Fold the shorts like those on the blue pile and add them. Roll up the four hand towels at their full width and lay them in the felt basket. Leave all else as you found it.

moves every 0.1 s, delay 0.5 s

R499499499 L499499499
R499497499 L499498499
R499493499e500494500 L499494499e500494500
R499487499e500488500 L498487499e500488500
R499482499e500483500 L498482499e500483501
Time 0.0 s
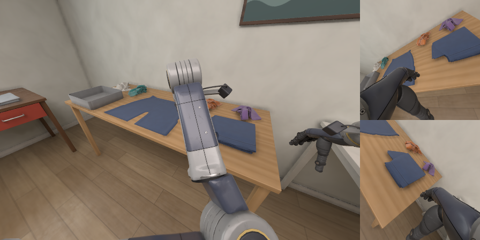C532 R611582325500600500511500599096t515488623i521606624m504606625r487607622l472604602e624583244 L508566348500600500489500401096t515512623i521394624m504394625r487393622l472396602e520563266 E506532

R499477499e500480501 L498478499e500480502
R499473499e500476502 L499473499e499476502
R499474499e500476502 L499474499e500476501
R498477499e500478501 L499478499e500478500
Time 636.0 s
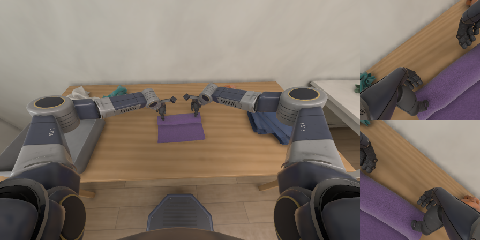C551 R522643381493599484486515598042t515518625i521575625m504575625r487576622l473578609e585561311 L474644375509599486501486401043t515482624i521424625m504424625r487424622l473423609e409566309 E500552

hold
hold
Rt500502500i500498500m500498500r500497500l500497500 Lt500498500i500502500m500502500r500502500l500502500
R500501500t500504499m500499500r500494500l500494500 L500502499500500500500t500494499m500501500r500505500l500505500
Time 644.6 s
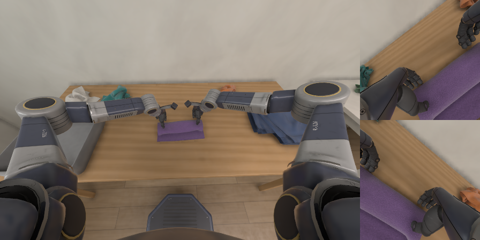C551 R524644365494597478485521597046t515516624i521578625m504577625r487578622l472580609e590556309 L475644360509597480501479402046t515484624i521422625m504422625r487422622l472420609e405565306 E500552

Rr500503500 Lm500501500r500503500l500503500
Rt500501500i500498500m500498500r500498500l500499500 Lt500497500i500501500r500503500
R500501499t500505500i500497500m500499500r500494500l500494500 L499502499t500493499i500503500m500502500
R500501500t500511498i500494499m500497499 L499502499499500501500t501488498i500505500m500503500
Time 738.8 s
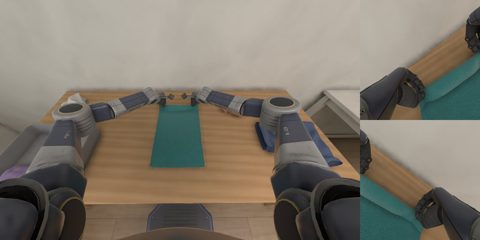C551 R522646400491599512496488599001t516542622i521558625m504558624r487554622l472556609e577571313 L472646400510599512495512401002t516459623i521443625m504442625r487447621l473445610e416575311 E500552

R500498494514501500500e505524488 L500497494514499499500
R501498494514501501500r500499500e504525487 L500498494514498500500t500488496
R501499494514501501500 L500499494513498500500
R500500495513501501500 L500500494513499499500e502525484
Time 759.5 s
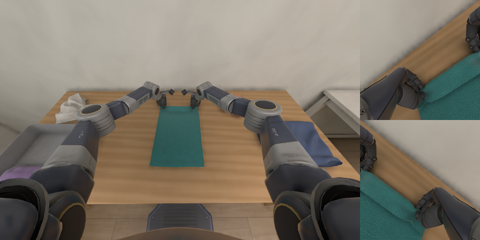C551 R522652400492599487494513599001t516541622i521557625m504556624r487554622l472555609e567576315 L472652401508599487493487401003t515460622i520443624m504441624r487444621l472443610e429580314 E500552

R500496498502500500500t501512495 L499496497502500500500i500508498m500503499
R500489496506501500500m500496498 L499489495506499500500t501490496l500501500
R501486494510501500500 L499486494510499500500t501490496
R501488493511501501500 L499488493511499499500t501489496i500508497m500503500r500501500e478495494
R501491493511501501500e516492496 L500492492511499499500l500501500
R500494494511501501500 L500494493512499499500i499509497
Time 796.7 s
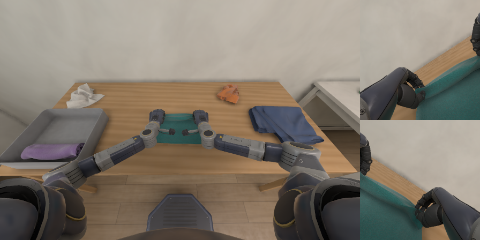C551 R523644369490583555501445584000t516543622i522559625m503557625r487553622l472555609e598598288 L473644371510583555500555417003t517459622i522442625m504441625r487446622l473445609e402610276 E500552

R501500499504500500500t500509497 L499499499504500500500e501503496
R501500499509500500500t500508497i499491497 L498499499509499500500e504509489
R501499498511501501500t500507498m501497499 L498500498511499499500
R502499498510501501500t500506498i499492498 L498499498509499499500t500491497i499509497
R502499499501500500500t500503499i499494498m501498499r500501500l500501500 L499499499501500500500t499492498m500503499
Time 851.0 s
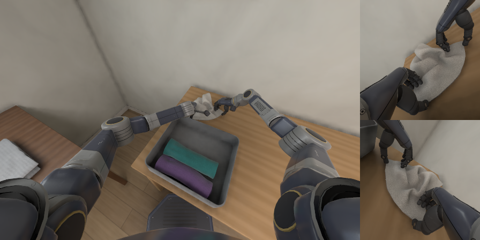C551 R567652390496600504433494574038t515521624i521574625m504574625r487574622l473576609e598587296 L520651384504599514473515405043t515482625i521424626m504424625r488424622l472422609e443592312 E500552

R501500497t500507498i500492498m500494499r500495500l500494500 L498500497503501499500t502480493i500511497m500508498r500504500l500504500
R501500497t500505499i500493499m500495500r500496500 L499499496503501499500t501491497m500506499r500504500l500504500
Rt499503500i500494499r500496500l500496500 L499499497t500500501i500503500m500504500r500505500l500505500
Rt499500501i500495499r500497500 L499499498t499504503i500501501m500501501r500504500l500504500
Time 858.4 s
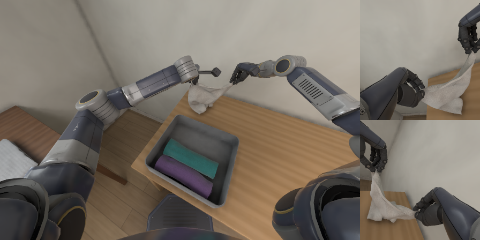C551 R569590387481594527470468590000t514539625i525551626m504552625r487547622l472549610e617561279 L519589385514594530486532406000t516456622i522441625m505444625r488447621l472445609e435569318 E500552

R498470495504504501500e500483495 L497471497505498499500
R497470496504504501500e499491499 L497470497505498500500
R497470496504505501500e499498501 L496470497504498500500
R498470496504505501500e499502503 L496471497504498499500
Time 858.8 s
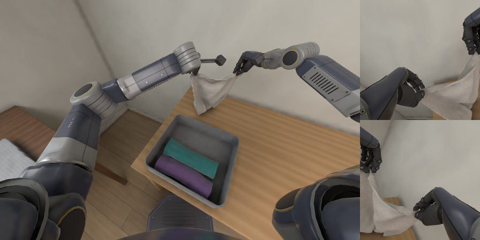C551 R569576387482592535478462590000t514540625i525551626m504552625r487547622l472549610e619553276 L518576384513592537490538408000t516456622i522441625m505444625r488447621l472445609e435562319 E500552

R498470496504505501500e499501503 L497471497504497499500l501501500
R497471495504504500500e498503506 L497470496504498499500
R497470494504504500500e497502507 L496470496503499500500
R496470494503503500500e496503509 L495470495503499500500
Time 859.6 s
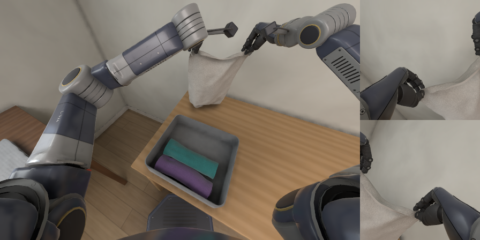C551 R568551384485587548492451587000t514540625i525551626m504552626r487547622l472549610e619546275 L516550383512587549496549413000t515456622i522441625m504443625r488447621l473446609e437550319 E500552

R496470494504503500500e491504516 L495471494503499500500
R496471494503503500500e490500516 L495471495504499500500r500501500
R496471494503503500500e489498516 L496470496504499500500
R497479496e492498511 L497479496
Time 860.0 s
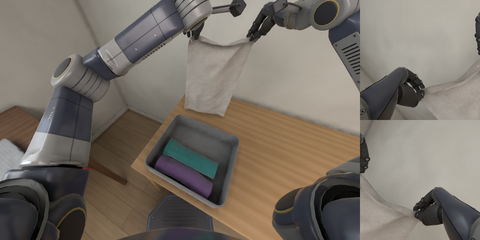C551 R567537382487584552496447585000t514540625i525551626m504552626r487547622l472549610e617548279 L515537382511584553498554416000t515456622i522441625m504443625r488447621l473446609e438543318 E500552

R498491498501501500500e495500507 L498491497
Re498501503
hold
R499499498
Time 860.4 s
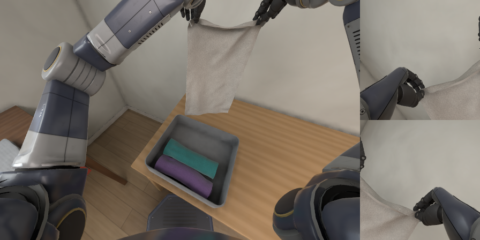C551 R566524380490581557500443582000t514540625i525551626m504552626r487547622l472549610e614548284 L513524381511581557500558418000t515456622i522441625m504443625r488448621l473446609e439537316 E500552

hold
hold
R498498497 L498499497
R498498497
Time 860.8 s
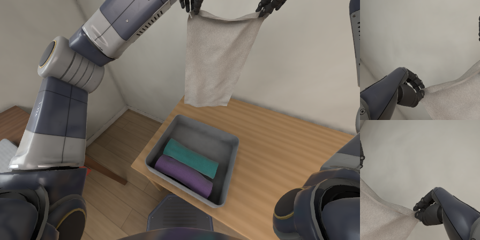C551 R566521380490581558502441581000t514540625i525551626m504552626r487547622l472549610e611548288 L513520380510581558500558419000t515456622i522441625m504443625r488448621l473446609e440534315 E500552

L498499498
hold
hold
hold
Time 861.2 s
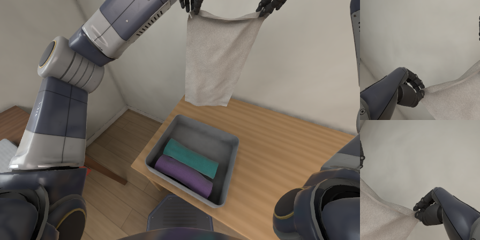C551 R566520380490581558501441581000t514540625i525551626m504552626r487547622l472549610e612548287 L513520380510581558500559419000t515456622i522441625m504443625r488448621l473446609e440534315 E500552

hold
hold
hold
hold
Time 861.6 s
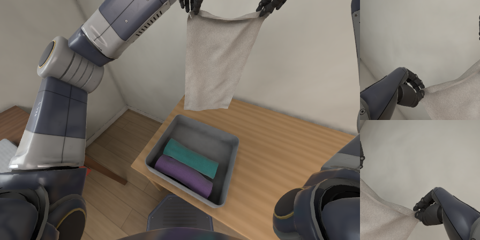C551 R566520379490581558501441581000t514540625i525551626m504552626r487547622l472549610e612548287 L512520380510581558500559419000t515456622i522441625m504443625r488448621l473446609e439534315 E500552

hold
hold
hold
hold
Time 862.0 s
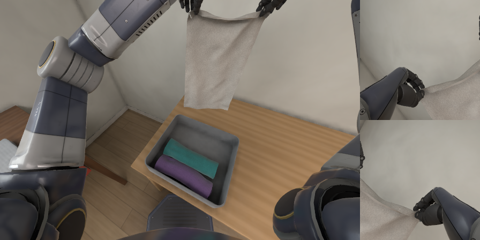C551 R566520379490581558501441581000t514540625i525551626m504552626r487547622l472549610e612548287 L512520380510581558500559419000t515456622i522441625m504443625r488448621l473446609e439534315 E500552

hold
hold
hold
hold
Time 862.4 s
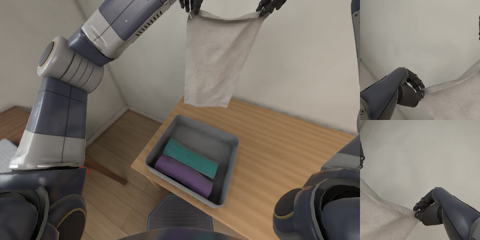C551 R566520379490581558501441581000t514540625i525551626m504552626r487547622l472549610e612548287 L512520380510581558500559419000t515456622i522441625m504443625r488448621l473446609e439534315 E500552

hold
hold
hold
hold
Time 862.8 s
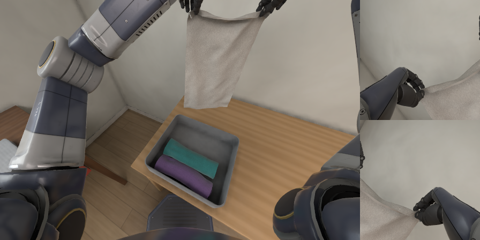C551 R566520379490581558501441581000t514540625i525551626m504552626r487547622l472549610e612548287 L512520380510581558500559419000t515456622i522441625m504443625r488448621l473446609e439534315 E500552

hold
hold
Re495506508
Re490516516
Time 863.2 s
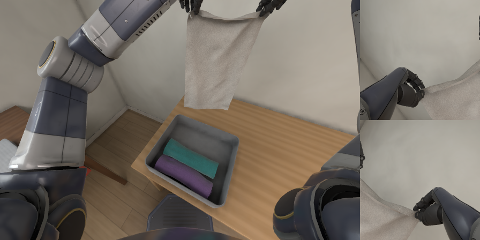C551 R566520379490581558501441581000t514540625i525551626m504552626r487547622l472549610e612548287 L512520380510581558500559419000t515456622i522441625m504443625r488448621l473446609e439534315 E500552

Re487520519
Re489514514
hold
hold
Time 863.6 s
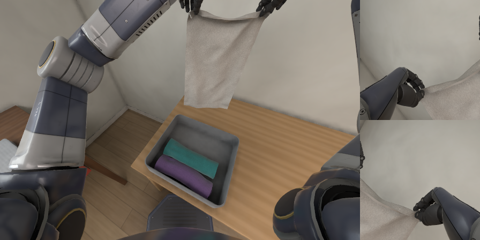C551 R566520379491581558501441581000t514540625i525551626m504552626r487547622l472549610e612548287 L512520380510581558500559419000t515456622i522441625m504443625r488448621l473446609e439534315 E500552

hold
hold
hold
B499499499
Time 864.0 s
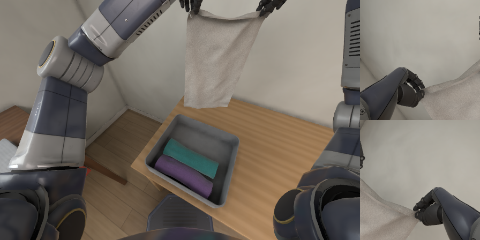C551 R566520379490581558502442581000t514540625i525551626m504552626r487547622l472549610e608553293 L512520380510581558500558419000t515456622i522441625m504443625r488448621l473446609e440533315 E500552

B497495497
B494489494
B490482491
B486475487
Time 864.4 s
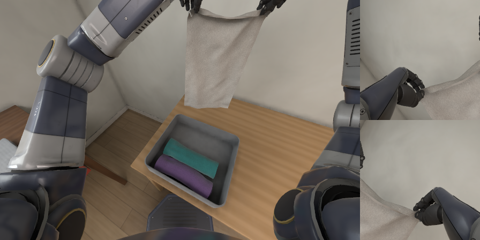C551 R566519379490581558501441581000t514540625i525551626m504552626r487547622l472549610e607553294 L512519380510581558500559419000t515456622i522441625m504443625r488448621l473446609e440533315 E500552

B483468483
B480462480
B477458477
B474454474
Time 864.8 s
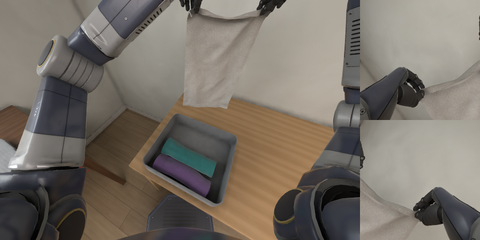C551 R566519379491581558501442581000t514540625i525551626m504552626r487547622l472549610e607553294 L513519380511581558500558419000t515456622i522441625m504443625r488448621l473446609e440533315 E500552

B471449472
B469445471
B468443469
B466441468
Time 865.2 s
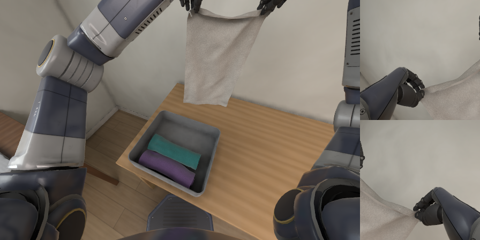C551 R566519379491581558501441581000t514540625i525551626m504552626r487547622l472549610e605553295 L513519379511581558500558419000t515456622i522441625m504443625r488448621l473446609e437533316 E500552

B465440467
B465439467
B466439466
B466440467
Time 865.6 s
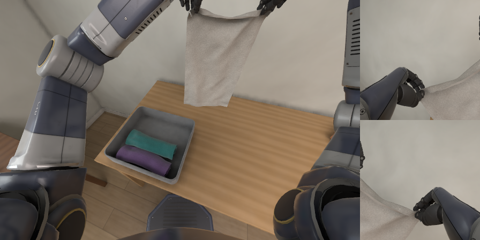C551 R566519379491581558501441581000t514540625i525551626m504552626r487547622l472549610e604553296 L512519379510581558500558419000t516456622i522441626m504443625r488448621l473446609e436533316 E500552

B467442468
B468444470
B470446471
B472450473
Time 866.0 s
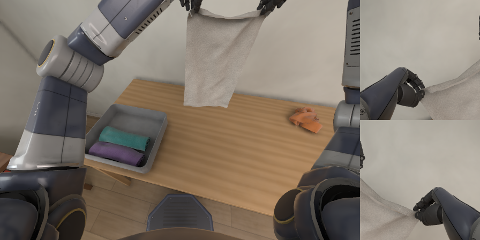C551 R566519379490581558501441581000t514540625i525551626m504553626r487547622l472549610e603553297 L512519380510581558500559419000t516456622i522441626m504444625r488448621l473446609e435533316 E500552

B475455475
B477460478
L496500500500500499500 B481465481
B484471484
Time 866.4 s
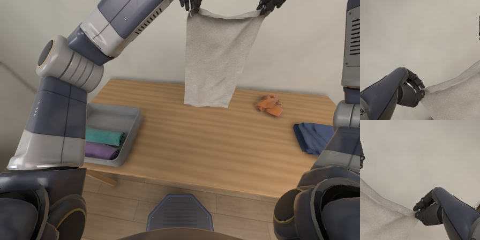C551 R566519379490581558502441581000t514540625i525551626m504553626r487547622l472549610e603553296 L512519380510581558500559419000t516456622i522441626m504444625r488448621l473446609e435533316 E500552

L497499499 B488477488
B491484492
B495491495
hold
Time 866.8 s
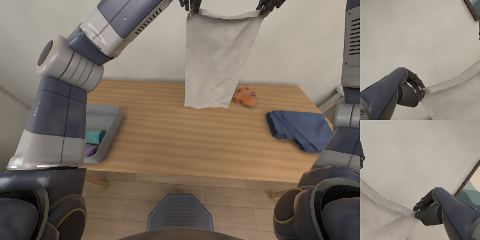C551 R565519380490581558502441581000t514540625i525550626m504553626r487547622l472549610e604553296 L512519380510581558500559419000t516456622i522440626m504444625r488448621l473446609e436533316 E500552

hold
hold
hold
hold
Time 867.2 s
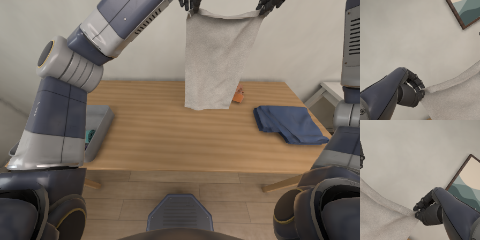C551 R565519380490580559501441581000t514540625i525550626m504553626r487547622l472549610e606553294 L512519380511581558500559419000t516456622i522440626m504444625r488448621l473446609e438534316 E500552

hold
hold
hold
hold
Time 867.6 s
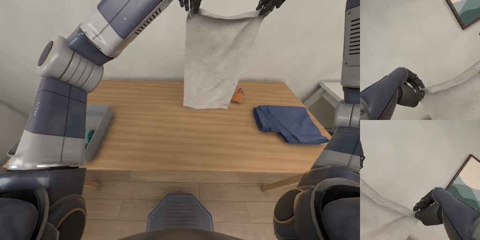C551 R566519379491581558501442581000t514540625i525550626m504553626r487547622l472549610e608553293 L512519380511581558500558419000t516456622i522440626m504444625r488448621l473446609e440534315 E500552

hold
hold
hold
hold
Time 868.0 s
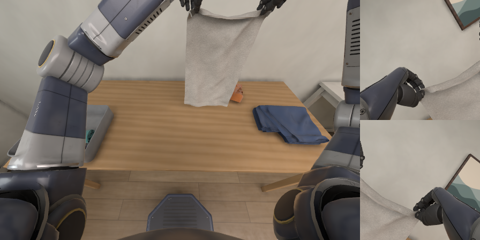C551 R566519379490581558502441581000t514540625i525550626m504553626r487547622l472549610e607553294 L512519380511581558500559419000t516456622i522440626m504444625r488448621l473446609e440533315 E500552

L499499498
hold
hold
hold
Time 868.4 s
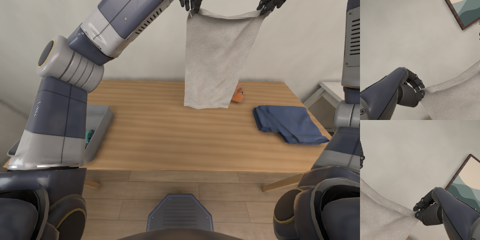C551 R566519379490581558501441581000t514540625i525550626m504553626r487547622l472549610e607553294 L512519380511581558500558419000t516456622i522440626m504444625r488448621l473446609e440534315 E500552

hold
hold
hold
hold
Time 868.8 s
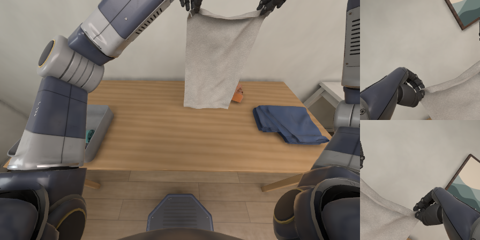C551 R566519379490581558501441581000t514540625i525550626m504553626r487547622l472549610e607553294 L513519380511581558500558419000t516456622i522440626m504444625r488448621l473446609e440533315 E500552

hold
hold
hold
hold
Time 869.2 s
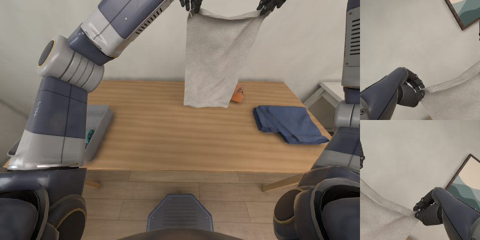C551 R566519379490581558501441581000t514540625i525550626m504553626r487547622l472549610e607553294 L513519380511581558500559419000t516456622i522440626m504444625r488448621l473446609e440533315 E500552

hold
hold
hold
hold
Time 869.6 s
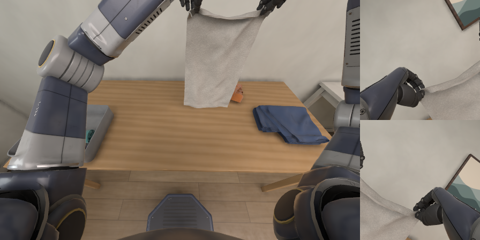C551 R566519379490581558501441581000t514540625i525550626m504553626r487547622l472549610e607553294 L513519380511581558500559419000t516456622i522440626m504444625r488448621l473446609e440533315 E500552

hold
hold
hold
hold
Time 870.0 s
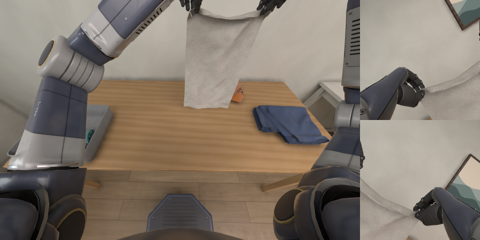C551 R566519379490581558501441581000t514540625i525550626m504553626r487547622l472549610e607553294 L513519380511581558500558419000t516456622i522440626m504444625r488448621l473446609e440533315 E500552

hold
hold
hold
hold
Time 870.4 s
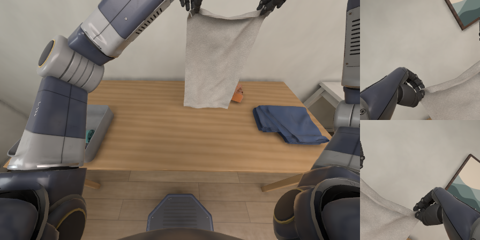C551 R566519379490581558501441581000t514540625i525550626m504553626r487547622l472549610e607553294 L513519380511581558500558419000t516456622i522440626m504444625r488448621l473446609e440533315 E500552

hold
hold
hold
hold
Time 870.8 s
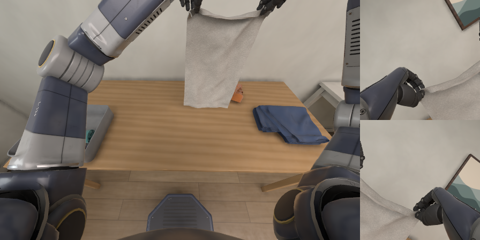C551 R566519379490581558501441581000t514540625i525550626m504553626r487547622l472549610e607553294 L513519380511581558500558419000t516456622i522440626m504444625r488448621l473446609e440533315 E500552

hold
hold
hold
hold
hold
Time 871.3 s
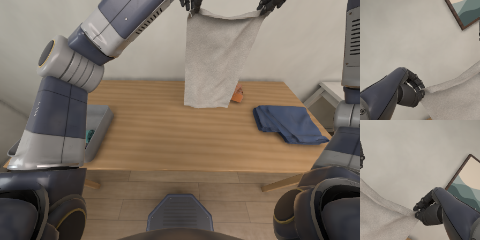C551 R566519379490581558501441581000t514540625i525550626m504553626r487547622l472549610e607553294 L513519380511581558500558419000t516456622i522440626m504444625r488448621l473446609e440533315 E500552

hold
hold
hold
hold
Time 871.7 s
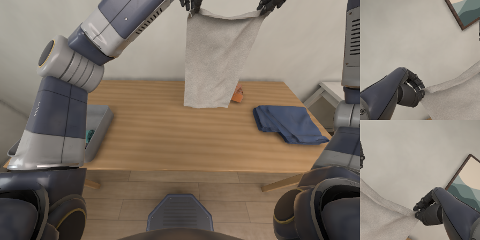C551 R566519379490581558501441581000t514540625i525550626m504553626r487547622l472549610e607553294 L513519380511581558500558419000t516456622i522440626m504444625r488448621l473446609e440533315 E500552

hold
hold
Re491509510
Re478521524
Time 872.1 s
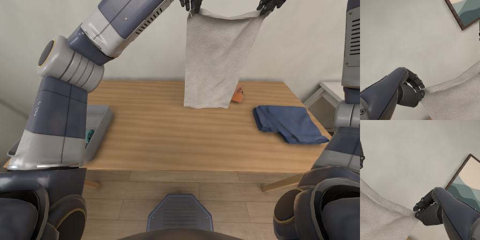C551 R566519379490581558501441581000t514540625i525550626m504553626r487547622l472549610e607553294 L513519380511581558500558419000t516456622i522440626m504444625r488448621l473446609e440533315 E500552

Re467527530
Re464524528
Re461519526
Re458516524
Re457511521
Re456507518
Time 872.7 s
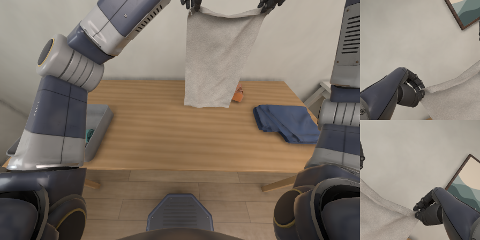C551 R566518379490580559501441581000t513540625i525550626m504553626r487547622l472549610e603557298 L513518380511581558500559419000t516456622i522440626m504444625r488448621l473446609e440533315 E500552

Re453504516
Re453500513
Re453495510
Re454492507
